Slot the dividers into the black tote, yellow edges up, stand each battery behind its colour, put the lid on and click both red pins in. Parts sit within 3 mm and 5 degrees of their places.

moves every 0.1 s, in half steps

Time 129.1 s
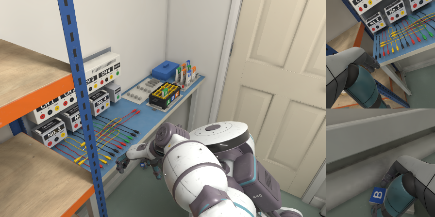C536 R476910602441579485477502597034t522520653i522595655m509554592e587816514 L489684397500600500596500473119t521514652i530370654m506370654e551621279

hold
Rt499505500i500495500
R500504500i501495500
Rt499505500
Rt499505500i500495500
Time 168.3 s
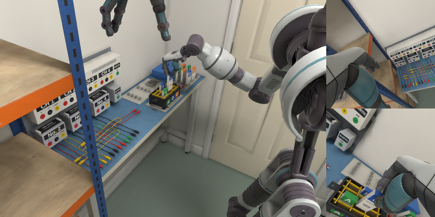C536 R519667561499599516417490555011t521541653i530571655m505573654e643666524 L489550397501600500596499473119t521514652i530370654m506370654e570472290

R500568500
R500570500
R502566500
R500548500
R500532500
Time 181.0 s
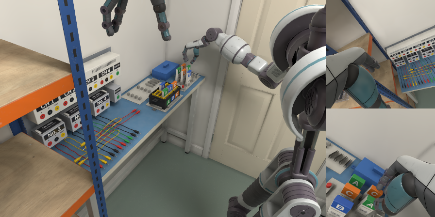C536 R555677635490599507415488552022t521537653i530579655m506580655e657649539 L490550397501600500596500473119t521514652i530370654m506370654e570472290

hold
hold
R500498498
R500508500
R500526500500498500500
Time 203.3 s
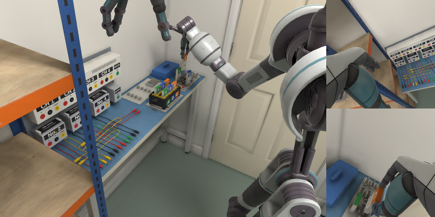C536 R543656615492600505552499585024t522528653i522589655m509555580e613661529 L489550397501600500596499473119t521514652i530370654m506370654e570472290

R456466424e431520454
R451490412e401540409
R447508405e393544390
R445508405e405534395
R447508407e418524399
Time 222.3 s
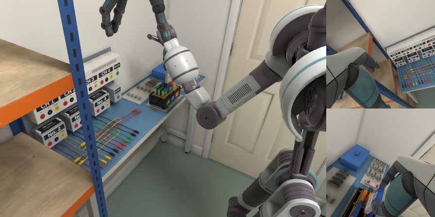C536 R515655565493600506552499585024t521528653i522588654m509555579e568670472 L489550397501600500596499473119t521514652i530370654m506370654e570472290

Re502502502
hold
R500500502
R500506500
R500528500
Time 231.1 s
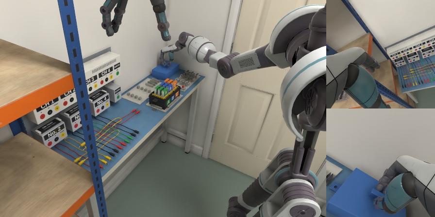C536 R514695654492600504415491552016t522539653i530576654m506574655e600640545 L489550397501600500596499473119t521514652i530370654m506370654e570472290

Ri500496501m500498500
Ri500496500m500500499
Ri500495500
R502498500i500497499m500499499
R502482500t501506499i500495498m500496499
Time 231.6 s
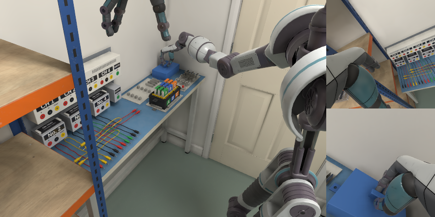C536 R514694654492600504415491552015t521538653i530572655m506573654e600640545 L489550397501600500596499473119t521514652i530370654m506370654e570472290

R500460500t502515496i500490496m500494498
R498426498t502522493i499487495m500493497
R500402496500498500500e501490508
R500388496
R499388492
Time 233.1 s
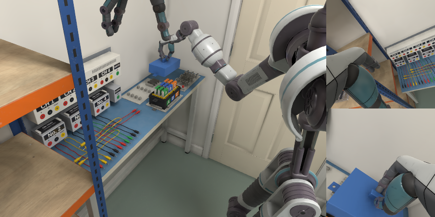C536 R511660603492600505415490552011t521540653i529571654m506571654e612663526 L489550397501600500596499473119t521514652i530370654m506370654e570472290

R493506384
R491506384498502500500
R491504388e503538443
R492504396e501532446
R493504430
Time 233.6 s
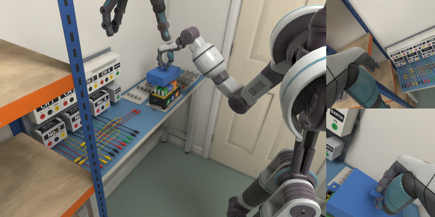C536 R509661575491599505416490553011t521540653i529571654m506571654e615674512 L489550397501600500596499473119t521514652i530370654m506370654e570472290

R497502470
hold
hold
hold
hold
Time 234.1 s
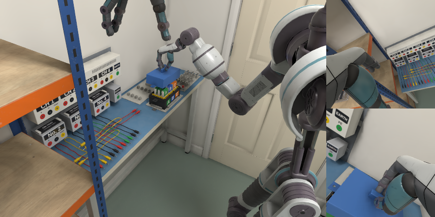C536 R509662574492600504416491553011t521540653i529571654m506571654e615675510 L489550397501600500596499473119t521514652i530370654m506370654e570472290

hold
hold
hold
hold
R506508477504498498500
R512518457506498497500
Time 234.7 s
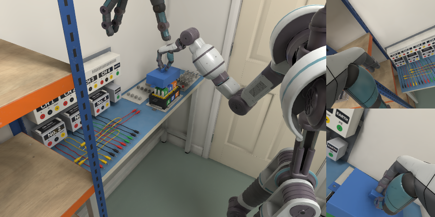C536 R510662573492600505415491552011t521540653i529571654m506571654e616675509 L489550397501600500596499473119t521514652i530370654m506370654e570472290

R515530446508498497500
R513534452508500497500m500493496
R509540471
R503544488
R500538500
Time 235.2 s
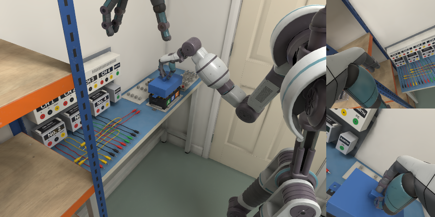C536 R513672563494599510415490552011t521540653i529571654m506571654e624680501 L489550397501600500596500473119t521514652i530370654m506370654e570472290

R500526502
R500518500
R500516498
R500510498
hold
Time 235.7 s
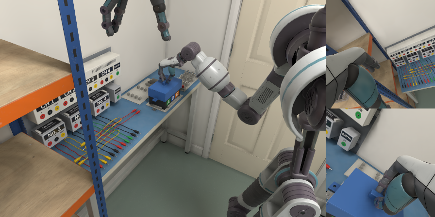C536 R512677563494599510415490552011t521540653i529571654m506571654e625681499 L489550397501600500596499473119t521514652i530370654m506370654e570472290

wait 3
R500500500t500510497i500494498m500496498
Rt499500500i500499500m500499500
Rt500499500i500501500m500501500
hold
Rt500500499i500501500m500501500
Rt500499500i500501500m500501500
Rt500497500i500503500m500504500
Rt500497500i500503500
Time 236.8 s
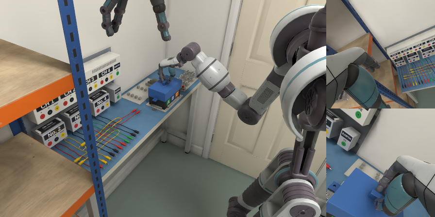C536 R512677563494599510415490552017t521537653i529574654m505574654e625681499 L489550397501600500596499473119t521514652i530370654m506370654e570472290

hold
Rt501500500i500504500m500503500
R500494500t500502500
R500484500i501503500
R500472500t500500501i501502500m500502500
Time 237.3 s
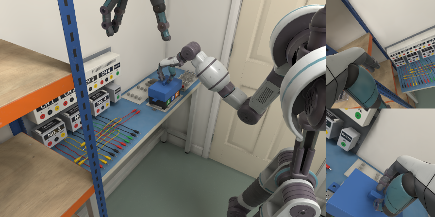C536 R513676563494599510415490552022t521536653i529579654m505578654e625681499 L489550397501600500596499473119t521514652i530370654m506370654e570472290

R500462500
R500466500
R500480500
hold
R500500500
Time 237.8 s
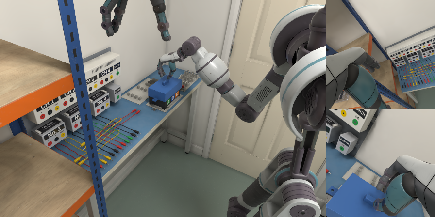C536 R512669563494599510415490552024t521536654i530580654m505580654e623680502 L489550397501600500596499473119t521514652i530370654m506370654e570472290

hold
Rt500499500i499503501
Rt500489502i498515503m501492495
Rt500471502i496532502m502478473
Rt500459500i493542499m503475453
Rt501462497i494535496m503484449
Rt501476496m501498468
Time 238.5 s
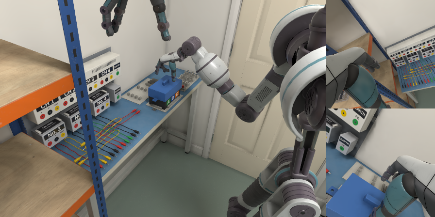C536 R513670563494599510415490552071t521497655i523622655m509554609e623680502 L489550397501600500596499473119t521514652i530370654m506370654e570472290

Ri498507498m500500484
Rt500496499
Rm500499497
R508500517500492500500t500503501i500496501
R523500548498480498500t500507501i500492502
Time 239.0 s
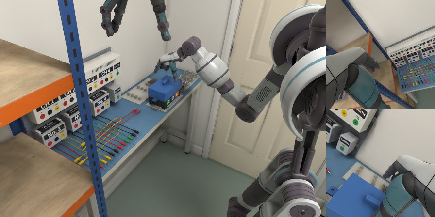C536 R513670564494599510414490550084t522487652i522628653m508554593e624679503 L489550397501600500596499473119t521514652i530370654m506370654e570472290

R538498579496472498500t500510501i500490501e530472559
R547498596494466501500t500511500i500490500e533462569
R550500602494462501500t499511500i499490500e531456575
R550500604494462499500t499511500i499490500e528450578
R546518598494466499500t500511500i500489500e519454567
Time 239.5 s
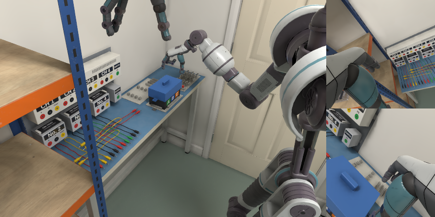C536 R524670588493600503403493522060t521503653i521612655m508554593e631669521 L489550397501600500596499473119t521514652i530370654m506370654e570472290

R539542591496472500500t500510498i500489494e513464547
R527572574498482500500t501510492i502489489e506480524
R517592555t502511485i503490484e500496504
R508596539t503510482i503491486e497506492
R505590530t502507487i502491491e495510490
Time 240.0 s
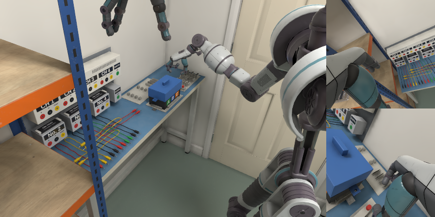C536 R531688605493600499401493508032t524521640i524593639m508554593e633664527 L489550397501600500596500473119t521514652i530370654m506370654e570472290

R502564520t500507494i501490497
R501532508t500508498i501494499
Rt500509499i501495500
R502498498500500500500i500497500
Rt500498500i500499500
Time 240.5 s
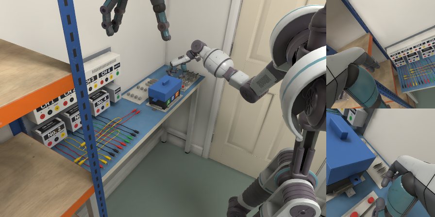C536 R531697607493600499401493508016t524532633i526583635m508554593e632665526 L489550397501600500596500473119t521514652i530370654m506370654e570472290

R500500500t500499499i500497499m500500499
Rt500498500i500499500m501500500
Rt500503500m500500501
Rt500501500i500499500m500500501
R500518498t500505499i501495498m500500498
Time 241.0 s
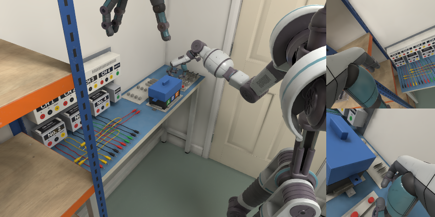C536 R531697607493600499401493508016t524532633i526582635m509554593e632665526 L489550397501600500596499473119t521514652i530370654m506370654e570472290

R500548496t500502500i500501500m500500499
R500566496500500498500t500502500i500498500
R500560500t500498501i500501501m500500501
R500536502t500502501i500496501
R500518500t500504500i501496500
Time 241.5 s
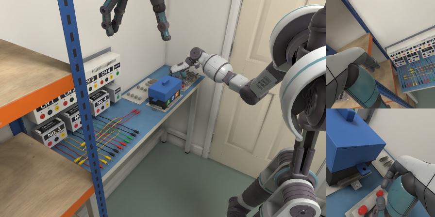C536 R531709607494600499401494508013t524534633i526579635m509554592e632667524 L489550397501600500596499473119t521514652i530370654m506370654e570472290

Ri501495500
Rt500504500i501495500
Ri500495500
Rt500502500i500495500
Rt500503500i500495500
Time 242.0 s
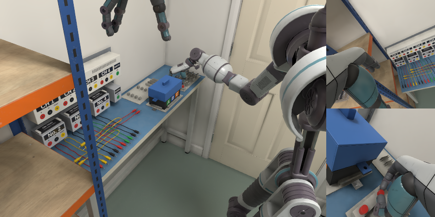C536 R531710607494600499401494508004t524539634i527572636m509554593e632667523 L489550397501600500596500473119t521514652i530370654m506370654e570472290

Rt500501499i500498499
Rt501504497i501496497m500500497
R500492500t501507496i502494496m500499496
R500476500i501494496
R500454500t500508497i501492497m500500496
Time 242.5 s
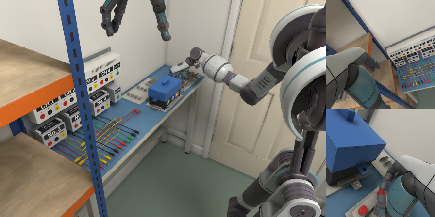C536 R531709607494600499401494508002t524540632i528571635m509554590e632667524 L489550397501600500596499473119t521514652i530370654m506370654e570472290

R500438498m500500496e501492510
R501436492500508500500i501493497m500500496e504500500
R502442482500522500500m500500496e508514481
R503458474500532500500
R503472472500536500500t502508498m500500496
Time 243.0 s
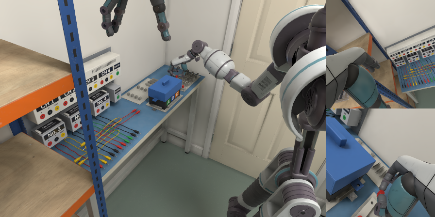C536 R531693604494600501402494521001t523540632i527570635m509554583e634669521 L489550397501600500596499473119t521514652i530370654m506370654e570472290

R503486472500536500500
R501492474500536500500m500501497
R502496476500534500500
R502498478500528500500
R503498486500518500500t502508497m500501499
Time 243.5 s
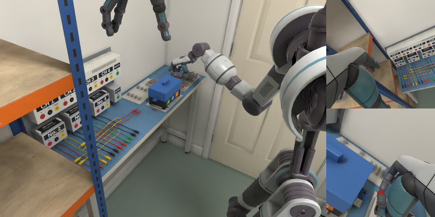C536 R532691597494600502414493550002t523541633i527570635m509555580e634676510 L489550397501600500596499473119t521514652i530370654m506370654e570472290

hold
hold
hold
hold
R498502496
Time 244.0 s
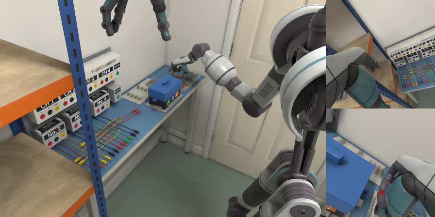C536 R532691597494600503415494553002t523541633i527570635m509556579e634676509 L489550397501600500596499473119t521514652i530370654m506370654e570472290

R490508483
R483514470
R483518470
R488518477
R493518489
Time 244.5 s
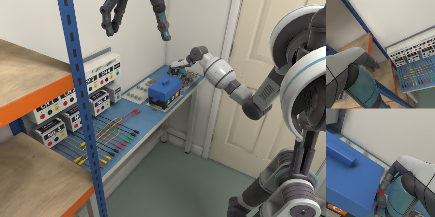C536 R529694591494600503415494553002t523541633i527570635m509556579e633679505 L489550397501600500596499473119t521514652i530370654m506370654e570472290

R498518496
hold
hold
hold
R500506500t503510496i502491496
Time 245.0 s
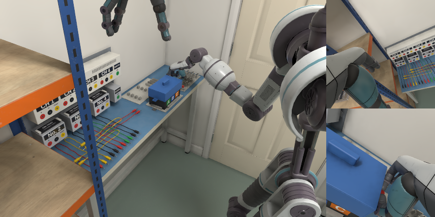C536 R529696590494600503415493553002t523541633i527570635m509556579e633679504 L489550397501600500596500473119t521514652i530370654m506370654e570472290

R500508500t504518491i503484491m500500501
R500514500t505524487i505479486
R502520500t505524487i504478486
R502520498t505525487i503477485m500500499
R502518498i505477486
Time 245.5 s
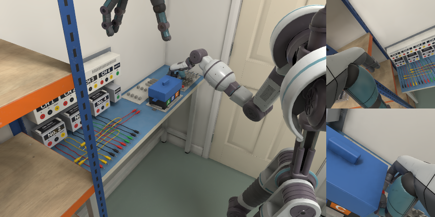C536 R529697590494600503415493553001t524541632i527570635m509556580e633679503 L489550397501600500596500473119t521514652i530370654m506370654e570472290

R502520498
R502524500
R500522500
R500520498
R500522498
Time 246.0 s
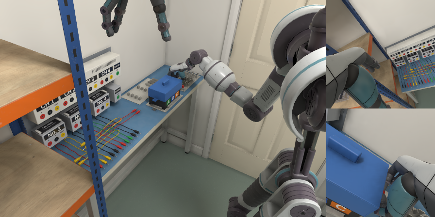C536 R529698590494600503415493553001t524542632i527571635m509556579e634679503 L490550397501600500596499473119t521514652i530370654m506370654e570472290

hold
hold
R502512500t503521490i504479488
R502504500t503517492i504482490m500500499
R500500500t502514494i503485493
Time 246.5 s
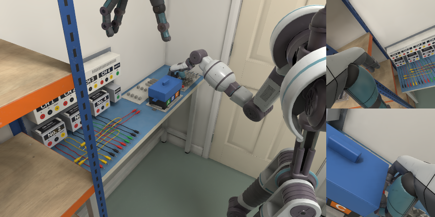C536 R529698590494600503415494553001t524542632i527570635m509556579e634679504 L489551397501600500596499473119t521514652i530370654m506370654e570472290

R500496500t502512495i503487494
Rt502511495i502488494
Rt502510496i500489495
Ri499490495m500500501
Rt503510496i502491495
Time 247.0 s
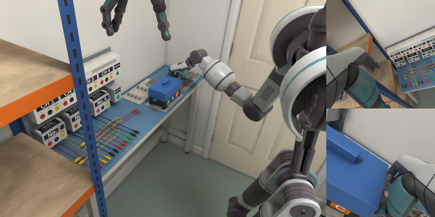C536 R529698590494600503415493552002t523541633i527570636m509556578e634679504 L489550397500600500596500473119t521514652i530370654m506370654e570472290

R502500500t503509496i502491495
hold
Rt502507497i501494497
Rt500502499i500498499
R502502500t500499500i500501500
hold
Rt500499500
R504494504t500499500i500501500e494500499
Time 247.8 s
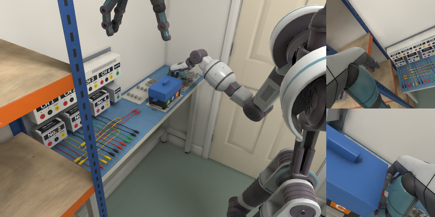C536 R529698590494600503415494552004t523539633i528572636m509556579e634679504 L489550397501600500596500473119t521514652i530370654m506370654e570472290

R509484511502502498500e496498504
R524480524508502495500t500495500i499505500m500500501
R539488532513500491500t501492500i499510499m500499506
R541500528521500486500t501495500i498509499m500498509
R534510519529502483500m500498509
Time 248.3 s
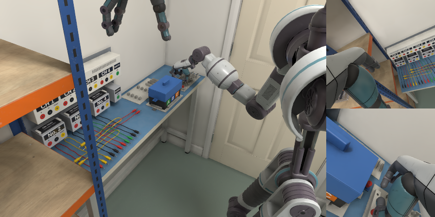C536 R537695597502599514415494553015t524533633i526581635m509554586e638678506 L489550397501600500596500473119t521514652i530370654m506370654e570472290

R529516509530502481500t500502500i499501500m500500507
R527518505530502481500t500502500m500501505
R523516506529502483500m500501504
R520516504523502486500
R512508503513500491500
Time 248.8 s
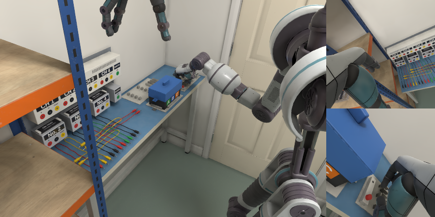C536 R544699600516591537415494552013t524535633i526582635m509554593e645679502 L489550397501600500596499473119t521514652i530370654m506370654e570472290

hold
R500500502502500500500
hold
hold
R500518498
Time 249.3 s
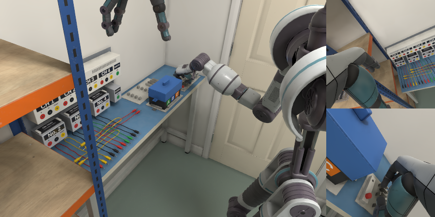C536 R544699601516591539415493552013t524535633i526582635m509554593e646679502 L489550397501600500596499473119t521514652i530370654m506370654e570472290

R502538498
R502550498
R500546500i500498500
R500530500t501504500i501495500
hold
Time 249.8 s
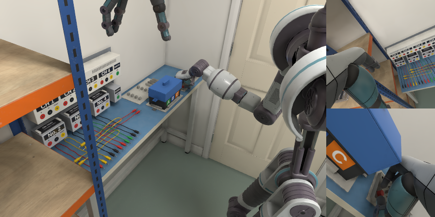C536 R544709600517591538415494552010t524537633i526579635m509554593e646680499 L489550397501600500596500473119t521514652i530370654m506370654e570472290

R500502500i500495500
Rt500502500i500495500
Ri501495500
Rt500502500i501495500
Rt500503500i501495500
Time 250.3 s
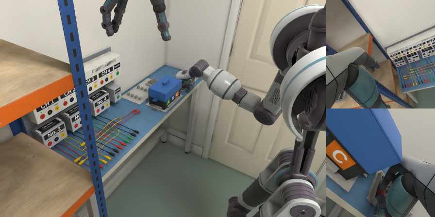C536 R544709600517591538415493552003t524540633i527572636m509554593e646680499 L489550397501600500596500473119t521514652i530370654m506370654e570472290

Rt500500499i500499499
R500498500t500503498i500498498m500500498
R500484500t501506497i501495497m500499496
R500464500t501507497i501494497
R502438502t501507498i501493498m500500496
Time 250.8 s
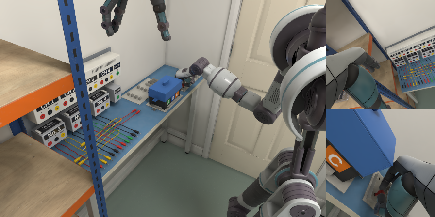C536 R544706600516591538415493552001t524541632i527571635m509554590e646680500 L489550397501600500596499473119t521514652i530370654m506370654e570472290

R502418502t501507498m500500496
R502400502i501493497m500500496e487486533
R500392500t501508497m500500496e482484538
R491388493t501509497i502492496m500500496e478482540
R480396478500498498500m500500496e471484537
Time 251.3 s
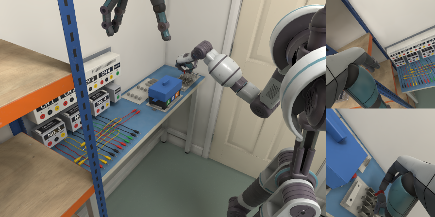C536 R544678599516591539415493552000t524541633i528570635m509554583e644676508 L489550397501600500596500473119t521514652i530370654m506370654e570472290

R461430450m500500496
R443468425500496498500
R429492410498496500500m500501498
R427498409498496500500
R429502408500496500500
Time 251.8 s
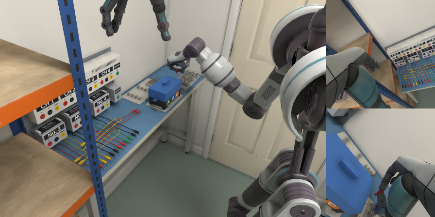C536 R528670579515591539413493549001t524542633i528570635m509555579e633678507 L489550397501600500596499473119t521514652i530370654m506370654e570472290

R429504410500494500500
R429502410
R429502410498496500500
R429502408498494500500
R429502408
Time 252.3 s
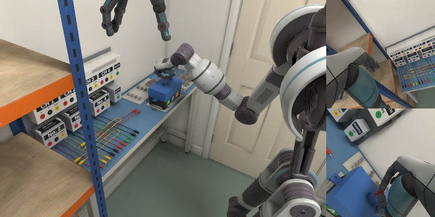C536 R511671558514591540411493545001t524542633i528570635m509555579e621681499 L489550397500600500596500473119t521514652i530370654m506370654e570472291

R429504408500496500500
R432512416500494500500
R448544437
R466578463
R487590489
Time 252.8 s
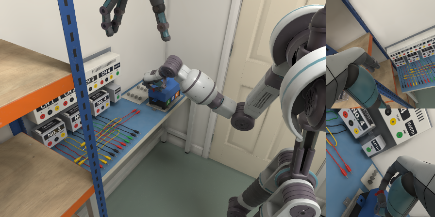C536 R496681538513591540410494543001t524542633i528570635m509555579e613683489 L489550397501600500596499473119t521514652i530370654m506370654e570472290

R498578504
R503548508
R502520504
hold
hold
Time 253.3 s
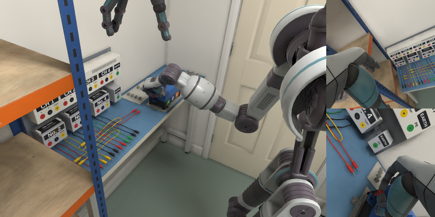C536 R496690539512591540410493542001t524542633i528570635m509555579e617685487 L489550397501600500596500473119t521514652i530370654m506370654e570472290

R508508499
R516518500
R514522501
R506518501
R502512500t503509496m500501499
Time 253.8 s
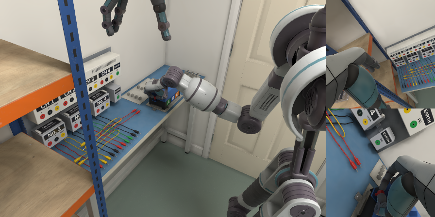C536 R498694540512591540410493542001t524542633i528570635m509555579e620685486 L490550397500600500596500473119t521514652i530370654m506370654e570472290

hold
hold
R500502500
Rt502511496i501489495m500500501
R500504500t503519491i502482490m500499502
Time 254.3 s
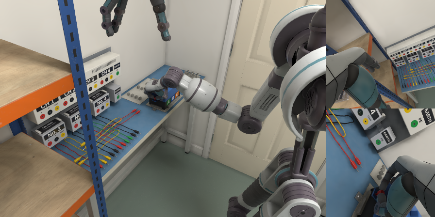C536 R498694540512591540410493542001t524542633i528570635m509556579e621685486 L489550397501600500596499473119t521514652i530370654m506370654e570472290

R500506500t504525486i504477485
R502512500m500500501
R502518500t505525486i503475484m500501499
R502520500
R502516500
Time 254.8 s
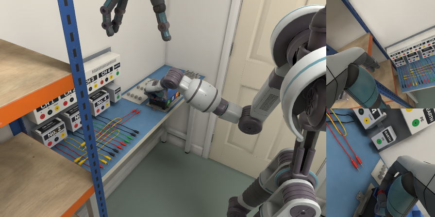C536 R499696540512591540410493542000t524543633i527571636m509556579e621686485 L490550397501600500596500473119t521514652i530370654m506370654e570472290

R502518502
R502520502
R502522502
R502520502
hold
